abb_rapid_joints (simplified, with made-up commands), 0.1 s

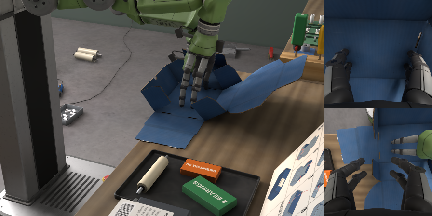R joints -10 26 60 12 52 -135 -29, 586 -97 884, -16 0 -99, 0 100 0, 59, tips 18 -38 146, 18 37 147, -18 37 146, -18 -37 146. L joints -19 3 54 38 38 -115 -32, 537 46 764, 2 0 -100, -2 100 0, 126, tips 18 76 146, 18 -75 146, -18 -74 146, -18 75 146. Torso joints 671. Base. Camera 933 -1233 1409, -33 82 -46, 93 38 1
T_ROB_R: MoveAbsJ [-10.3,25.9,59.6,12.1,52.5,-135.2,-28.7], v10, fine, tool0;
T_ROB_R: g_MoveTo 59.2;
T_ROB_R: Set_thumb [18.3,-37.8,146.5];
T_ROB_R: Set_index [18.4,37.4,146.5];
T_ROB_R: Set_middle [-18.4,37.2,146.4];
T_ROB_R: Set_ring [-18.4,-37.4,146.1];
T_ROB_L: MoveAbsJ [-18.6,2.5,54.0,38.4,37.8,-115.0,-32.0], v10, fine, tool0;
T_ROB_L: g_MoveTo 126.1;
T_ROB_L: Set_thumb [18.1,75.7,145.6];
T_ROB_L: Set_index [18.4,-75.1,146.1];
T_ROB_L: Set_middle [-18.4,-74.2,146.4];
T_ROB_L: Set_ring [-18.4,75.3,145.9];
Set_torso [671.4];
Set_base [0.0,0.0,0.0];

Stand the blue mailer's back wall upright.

T_ROB_R: MoveAbsJ [-10.3,25.9,59.9,12.0,52.6,-135.4,-28.6], v20, fine, tool0;
T_ROB_R: g_MoveTo 59.3;
T_ROB_R: Set_thumb [18.3,-37.5,146.6];
T_ROB_R: Set_index [18.4,37.1,146.2];
T_ROB_R: Set_middle [-18.4,37.1,146.5];
T_ROB_R: Set_ring [-18.4,-37.8,146.1];
T_ROB_L: MoveAbsJ [-20.0,-1.3,54.7,40.0,37.1,-114.9,-32.3], v300, fine, tool0;
T_ROB_L: g_MoveTo 119.8;
T_ROB_L: Set_thumb [19.1,72.8,147.6];
T_ROB_L: Set_index [18.4,-72.9,147.1];
T_ROB_L: Set_middle [-18.4,-73.6,146.6];
T_ROB_L: Set_ring [-18.4,73.9,146.9];
Set_torso [670.4];
